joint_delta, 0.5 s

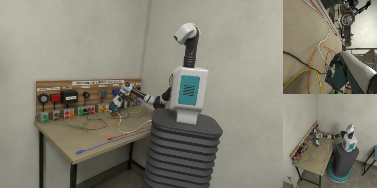R joints 20 35 97 78 -88 -109, 509 -295 66, 57 14 -81, -30 95 -5, 2, tips 18 34 106, 19 58 107, 7 45 63, -10 42 56, -22 41 51. Torso joints 339. Base. Camera 124 1036 555, 12 -97 -22, -98 -15 12

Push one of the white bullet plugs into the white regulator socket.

R474563467572635589498t500503499i501495497m500500501r500500500l500500500 B500500500
